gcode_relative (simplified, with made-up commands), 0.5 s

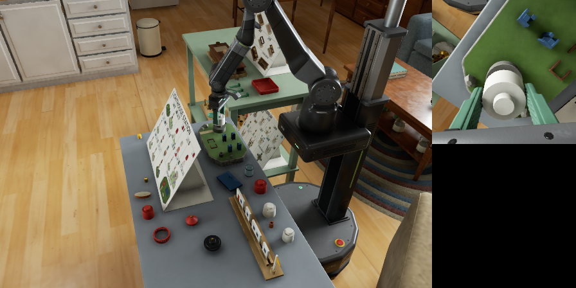R 407 -235 835, -1 0 -100, 71 71 -1, 52. Base. Camera 815 984 1739, -24 -74 -63, -95 31 -1

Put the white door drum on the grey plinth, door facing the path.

G91 G1 X-0.9 Y1.4 Z-17.7 A0.2 B-0.4 C-0.5 S48.1
